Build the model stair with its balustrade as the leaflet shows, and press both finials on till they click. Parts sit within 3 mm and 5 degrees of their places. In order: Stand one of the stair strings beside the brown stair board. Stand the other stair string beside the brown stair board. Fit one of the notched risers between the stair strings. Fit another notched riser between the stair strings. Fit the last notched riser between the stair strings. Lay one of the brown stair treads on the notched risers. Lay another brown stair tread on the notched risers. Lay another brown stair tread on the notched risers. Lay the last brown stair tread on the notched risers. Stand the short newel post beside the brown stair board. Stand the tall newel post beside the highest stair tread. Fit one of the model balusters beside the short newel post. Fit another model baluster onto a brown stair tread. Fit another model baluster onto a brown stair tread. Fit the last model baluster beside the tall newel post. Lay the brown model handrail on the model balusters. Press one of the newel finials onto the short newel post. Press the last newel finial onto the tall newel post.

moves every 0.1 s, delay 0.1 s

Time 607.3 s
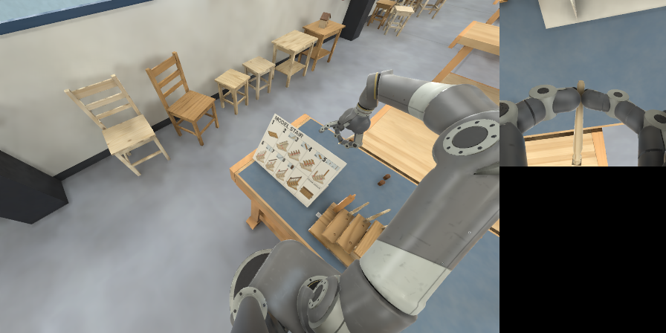C557 R609649383499600500443500582000t500485658i530600673m500509660r470609670e595551289

R501466494496475503500
R501467493494475504500
R501467493493475504500
R501468493492475504500
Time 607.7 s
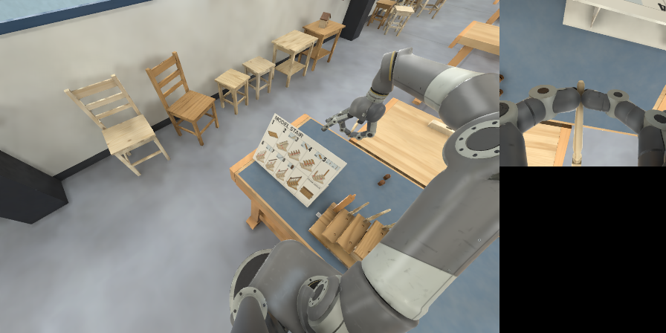C557 R610634379496600492415500553000t500485658i530600673m500509660r470609670e594550289

R500472492491476504500
R500476490489477503500
R501482486488477502500
R501488481488477501500
